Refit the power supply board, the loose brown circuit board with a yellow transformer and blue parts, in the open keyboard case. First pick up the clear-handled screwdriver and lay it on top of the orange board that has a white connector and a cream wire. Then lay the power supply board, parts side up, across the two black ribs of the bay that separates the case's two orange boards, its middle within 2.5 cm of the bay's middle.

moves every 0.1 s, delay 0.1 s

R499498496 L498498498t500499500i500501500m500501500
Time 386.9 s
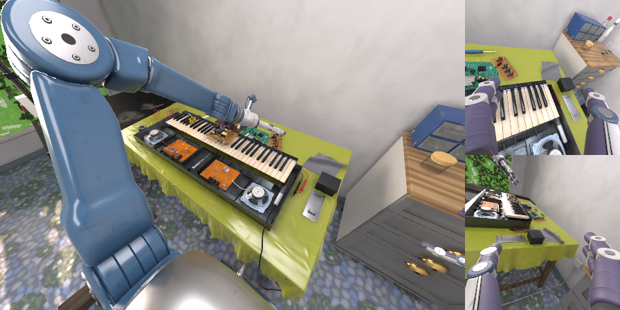C545 R640609288457515589582466546126t500425646i512574647m488574647e618547189 L531588377578555530551471419126t500575645i512426647m488426647e433512307

L494500501t500488500i500512500m500512500
L491503502499501501500
L485507504497502502500t500489500i500511500m500511500
L479510507496502504500t500493499i500511499m500511499
L474512508495502505500t500494500i500511500m500511500
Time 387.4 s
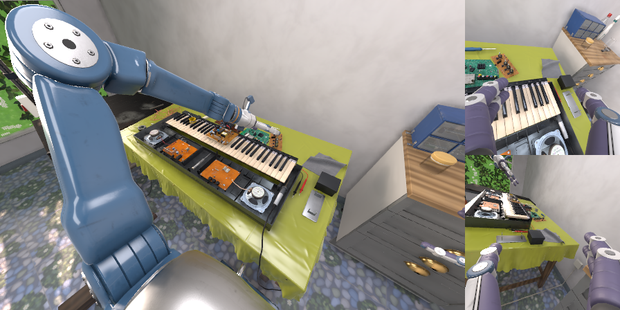C545 R641610287457516589582466546126t500425646i512574647m488574647e618547189 L528591378578557527551470419106t500562646i512439647m488439647e431514309

L471515507495502506500t500494500i500511500m500511500
R499498496 L467516507494502508500t500494500i500512500m500512500
L463518507493501510500t500493500i500512500m500512500
L456519507491500513500t500492500i500512500m500512500
L451520505491499514500t500491500i500512500m500512500
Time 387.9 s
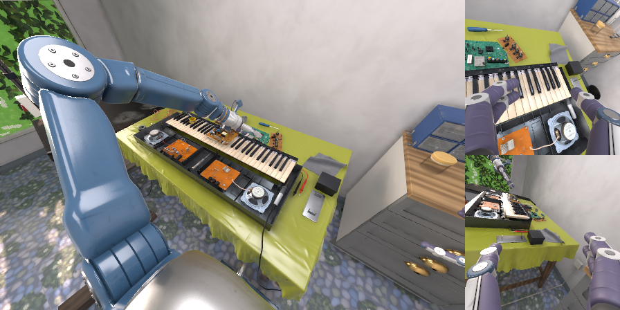C545 R641610287457516589582466546126t500425646i512574647m488574647e618547189 L514600383571568518551468420079t500553646i512457647m488457647e422522314

L446519504491498516500t500491500i500512500m500512500
L444519503492497517500t500491500i500512500m500512500
L444517502492497517500t500491500i500512500m500512500
L444517501493497517500t500489500i500512500m500512500
L443516500493496517500t500488500i500507500m500507500
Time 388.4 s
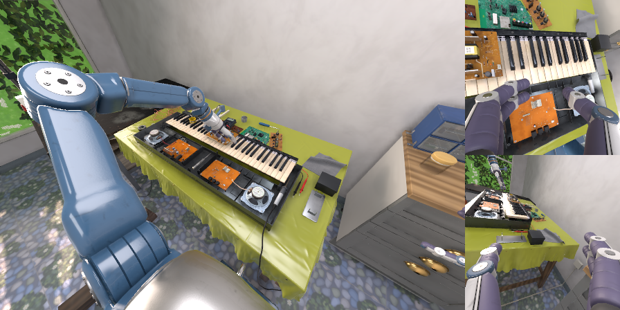C545 R641609287457516589582466546126t500425646i512574647m488574647e618547189 L488611386550586509562471427049t500540646i512474647m488474647e412531316

L443517499493496517500t500488500i500505500m500505500
L444518498494495518500t500487500i500504500m500504500
L445519497494495518500t500496500i500502500m500502500
L449521496495494519500t500491497i500509498m500509498
L454523496495494519500t500495500i500501500m500501500
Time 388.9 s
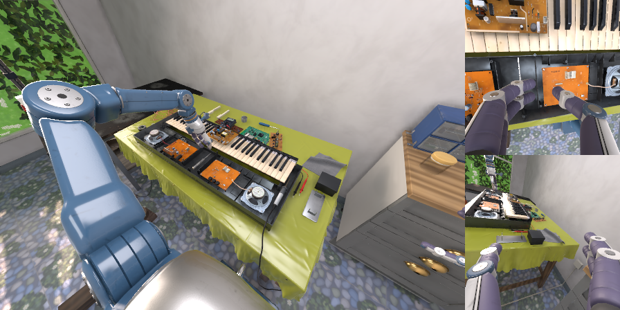C545 R641610287457516589582466546126t500425646i512574647m488574647e618547189 L461621388523597502575484435026t500524646i512481647m488481647e406539317

L464523495496494517500t500490497i500507498m500507498
L477520495498495514500t500499501i500497501m500497501
L489513495500497509500
L494505495500499504500
hold
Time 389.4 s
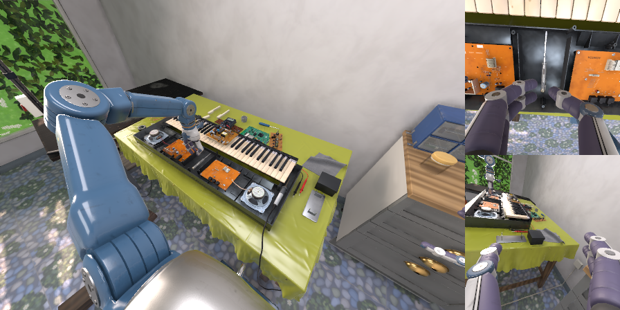C545 R641610287457516589582466546126t500425646i512574647m488574647e618547189 L449632388500600500582500442018t500519645i512483647m488483647e410540320

hold
hold
hold
L496498494
hold
L495497494
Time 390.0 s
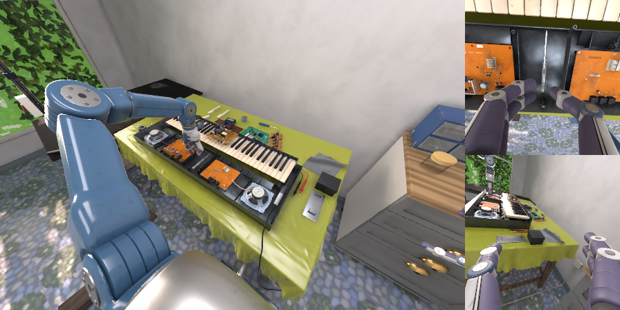C545 R641610287457516589582466546126t500425646i512574647m488574647e618547189 L449632388500600500581500442020t500519645i512482647m488482647e410540320

hold
hold
L496500495
L498510496
L499521498
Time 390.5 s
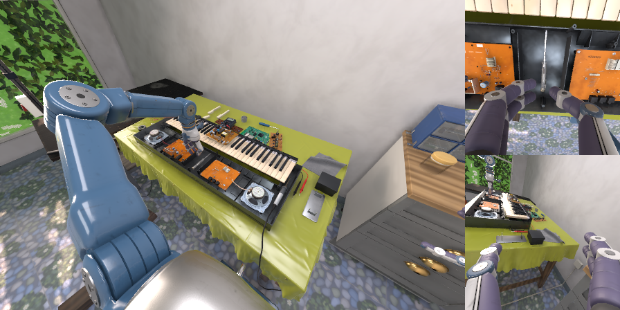C545 R641610287457516589582466546126t500425646i512574647m488574647e618547189 L449632388500600500581500442020t500519645i512482647m488482647e410540320

L500528499500501500500
L500529499
L499525497
L498520496
L497514496
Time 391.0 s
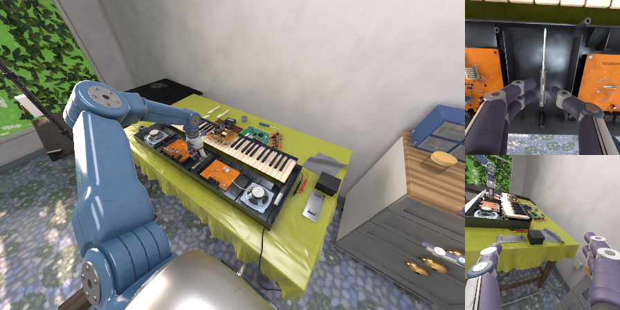C545 R641610287457516589582466546126t500425646i512574647m488574647e618547189 L451645389500600499581500441020t500519645i512482647m488482647e417542325

L496509496
L496504496
hold
L496499495
hold
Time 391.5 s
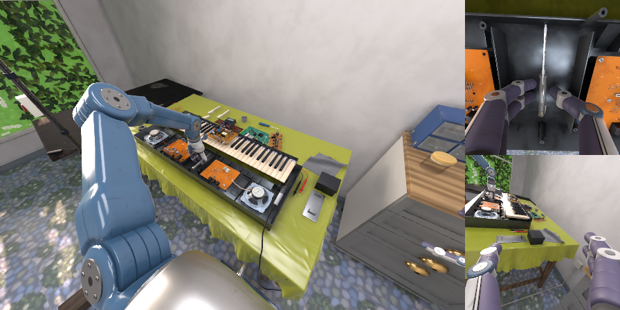C545 R641610287457516589582466546126t500425646i512574647m488574647e618547190 L451650390500600500581500441020t500519645i512482647m488482647e419544328

Lt500495500i500505500m500505500
L496500495
L496501495t500495500i500505500m500505500
Lt500495500i500505500m500505500
Lt500495500i500505500m500505500
Lt500495500i500505500m500505500
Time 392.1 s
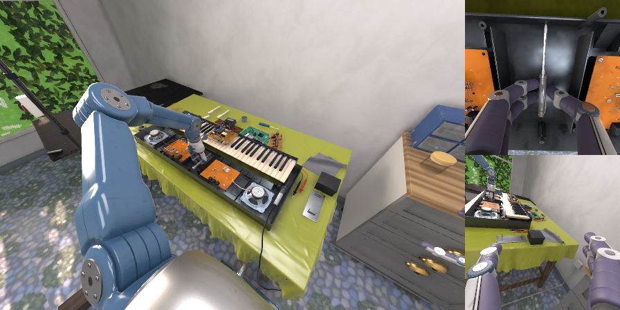C544 R641610287457516589582466546126t500425646i512574647m488574647e618547190 L451650390500600500581500441010t500514645i512487647m488487647e419544328

Lt500495498i500504498m500504498
Lt500495497i500504498m500504498
Lt500493497i500506498m500505498
Li500505499
hold
L495498496
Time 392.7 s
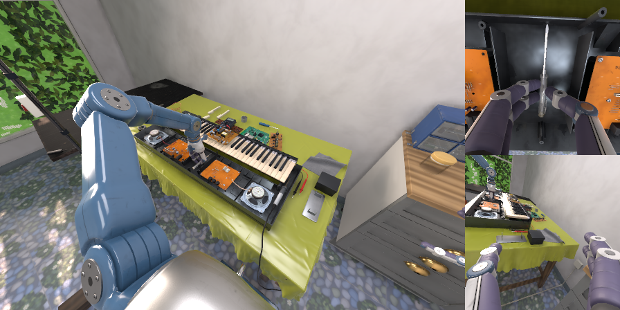C545 R641610287457516589582466546126t500425646i512574647m488574647e618547190 L451650390500600500581500441006t500513645i512489646m488489646e419544328

L495488495
L496476492
L505470481
L514473469t500497499i500503499m500503499
L522483460t500497499m500503499
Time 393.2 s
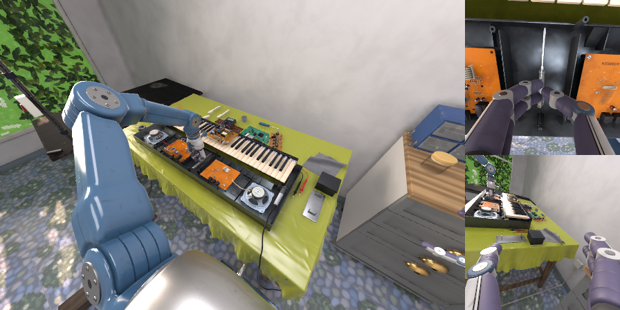C545 R641609287457516589582466546126t500425646i512574647m488574647e618547189 L453643387500600500581500441000t500507643i512493646m488493645e415542324

L525494458499499501500t500500502i500502501m500502501
L520503465
L512508474i500500501m500500501
L502512485t500489494i500510495m500509496
L497511491t500477487i500519490m500518491
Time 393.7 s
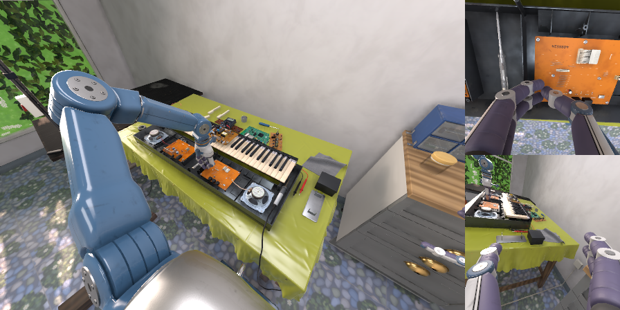C545 R641610287457516589582466546126t500425646i512574647m488574647e618547189 L465641372499600500581501441000t500506645i512495647m488495646e415536321

L495506495t500473481i500523486m500522487
Lt500481488i500517491m500516491
Lt500488493i500511495m500510495
R499498496 Lt500495497i500506498m500505498
L494492497t500498498i500503499m500502499
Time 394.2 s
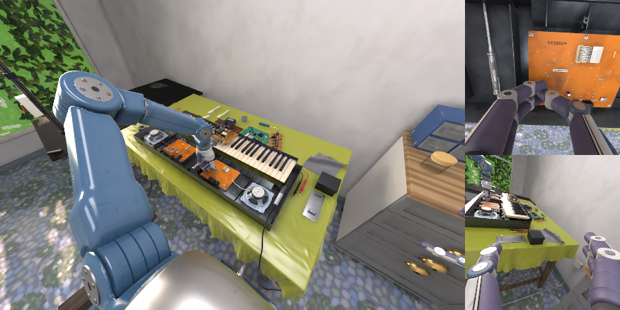C545 R641610287457516589582466546126t500425646i512574647m488574647e618547189 L466644371499600500581500441000t500500642i512499645m488499644e417537322

L492483500t500508500i500493500m500493500
L484482510t500517502i500484502m500484502
L475488521500501500500t500518503i500482502m500483502
L469495528500502500500i500487502
L467498530500502500500t500506501
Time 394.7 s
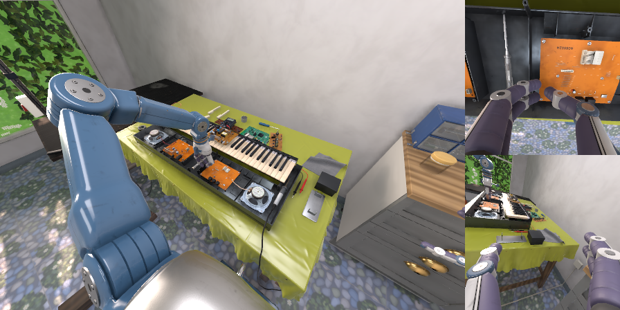C545 R641609288457516589582466546126t500425646i512574647m488574647e618547190 L461639376500600500581500441011t500515644i512487647m488486646e413538321

L473503524i500498500m500498500
L480509515
L488514506t500499500i500500499m500501500
L493515501
L495511497500500500500i500501500
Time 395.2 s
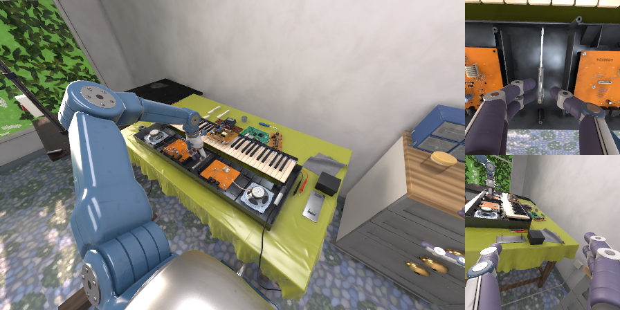C545 R641609287457516589582466546126t500425646i512574647m488574647e618547189 L451643389500600500580500439022t500520645i512481647m488481647e415542324

Li500501500m500501500
L496499495500500500500
hold
hold
L496501496
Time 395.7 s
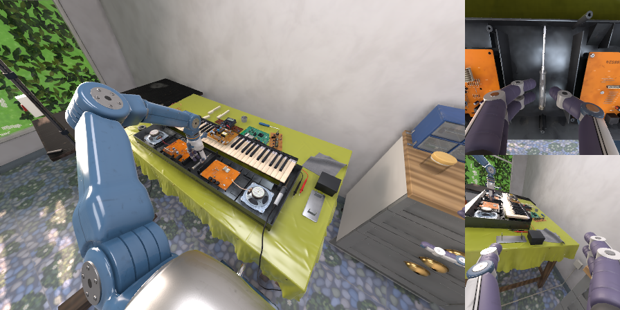C545 R641609287457516589582466546126t500425646i512574647m488574647e618547189 L451646389500600500579500439020t500519645i512482647m488482647e417543326

L497506497
L497508497
L497508496
L496504495
hold
